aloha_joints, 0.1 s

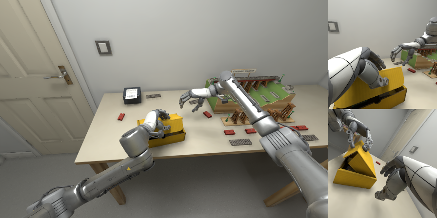R joints 49 35 -23 71 101 -76 -57, 723 -153 969, -1 40 -92, 15 91 39, 59, tips 12 13 134, 25 88 135, 7 89 135, -11 89 131. L joints 25 23 -52 120 -14 -60 91, 592 -31 997, 37 -62 -69, -92 -14 -37, 31, tips 15 -27 134, 24 -72 135, 7 -76 135, -12 -81 132. Torso joints 773. Base. Camera 140 -3 1479, 75 -2 -66, -2 -100 0
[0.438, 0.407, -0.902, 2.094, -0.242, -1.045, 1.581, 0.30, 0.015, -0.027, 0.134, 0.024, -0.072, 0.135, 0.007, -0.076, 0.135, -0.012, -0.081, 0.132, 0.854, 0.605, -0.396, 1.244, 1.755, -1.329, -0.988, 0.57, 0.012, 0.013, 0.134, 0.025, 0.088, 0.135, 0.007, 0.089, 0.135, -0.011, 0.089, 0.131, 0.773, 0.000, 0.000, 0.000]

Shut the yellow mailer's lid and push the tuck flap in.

[0.438, 0.407, -0.902, 2.090, -0.242, -1.042, 1.581, 0.16, 0.014, -0.032, 0.133, 0.025, -0.073, 0.135, 0.007, -0.073, 0.134, -0.012, -0.080, 0.131, 0.914, 0.587, -0.448, 1.200, 1.705, -1.374, -1.083, 0.58, 0.012, 0.013, 0.134, 0.025, 0.089, 0.135, 0.007, 0.089, 0.135, -0.011, 0.090, 0.131, 0.773, 0.000, 0.000, 0.000]
